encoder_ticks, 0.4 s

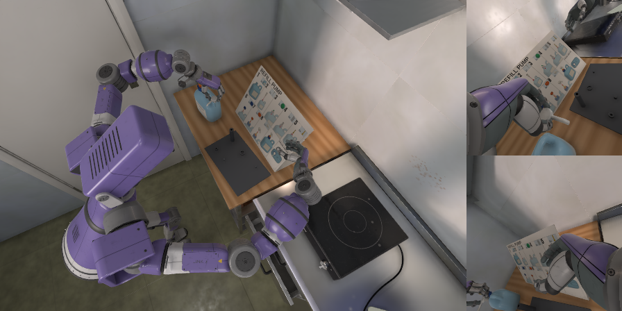R joints 106 33 -61 57 -57 56 -150, 678 -67 1054, -25 92 -29, 96 19 -22, 38, tips 15 21 124, 21 73 125, 4 74 125, -12 74 122. L joints 141 70 -100 97 98 -61 -1, 554 312 1025, 0 -1 -100, -89 46 0, 21, tips 15 -29 124, 24 -65 125, 5 -65 125, -10 -43 56. Torso joints 374. Base. Camera 321 -403 1870, 18 43 -88, 88 -47 -5
3249,2421,1359,2700,1397,2687,339,38,15,21,124,21,73,125,4,74,125,-12,74,122,3648,2850,908,3156,3168,1357,2041,21,15,-29,124,24,-65,125,5,-65,125,-10,-43,56,374,0,0,2048

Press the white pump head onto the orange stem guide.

3250,2420,1359,2699,1397,2687,339,38,15,21,124,21,73,125,4,74,125,-12,74,122,3662,2877,929,2941,3318,1245,1711,6,17,-56,114,22,-50,120,5,-51,119,-10,-44,56,373,0,0,2048
